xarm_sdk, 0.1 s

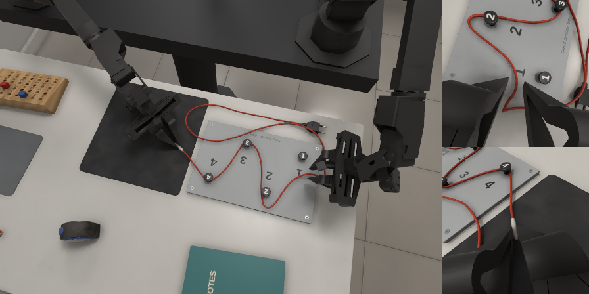R 474 126 814, 35 57 -74, 87 -48 4, 6. L 481 472 843, -2 -41 -91, -100 -1 3, 22. Camera 707 329 1467, -35 -12 -93, -26 97 -3
right.set_servo_cartesian([474.5, 125.7, 813.5, 176.6, -42.0, 63.4])
right.set_gripper_position(72)
left.set_servo_cartesian([480.7, 472.2, 843.1, 177.9, -24.0, -88.3])
left.set_gripper_position(280)

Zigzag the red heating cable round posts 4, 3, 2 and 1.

right.set_servo_cartesian([474.5, 125.8, 813.5, 176.6, -42.0, 63.4])
right.set_gripper_position(0)
left.set_servo_cartesian([481.0, 472.9, 842.6, 178.0, -24.0, -88.4])
